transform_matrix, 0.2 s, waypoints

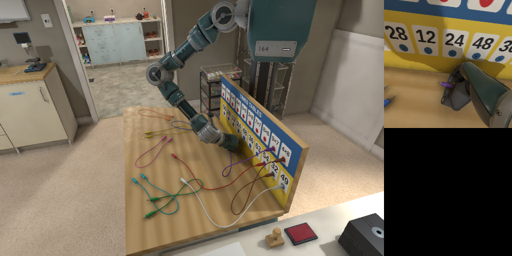R 78 -131 5, -49 -13 -86, -28 96 1, 9, tips 17 29 106, 18 63 108, 6 44 74, -10 40 66, -21 40 59. Base. Camera 963 -49 689, -80 -24 -55, -26 96 -4
matrix: -0.825 -0.283 -0.488 0.078 -0.250 0.959 -0.134 -0.131 0.506 0.012 -0.862 0.005; gripper: 0.009; thumb: 0.017 0.029 0.106; index: 0.018 0.063 0.108; middle: 0.006 0.044 0.074; ring: -0.010 0.040 0.066; little: -0.021 0.040 0.059
base: 0.000 0.000 0.000

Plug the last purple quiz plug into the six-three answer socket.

matrix: -0.824 -0.291 -0.486 0.076 -0.252 0.957 -0.146 -0.129 0.507 0.002 -0.862 0.005; gripper: 0.004; thumb: 0.017 0.033 0.106; index: 0.019 0.058 0.108; middle: 0.006 0.044 0.073; little: -0.022 0.040 0.059
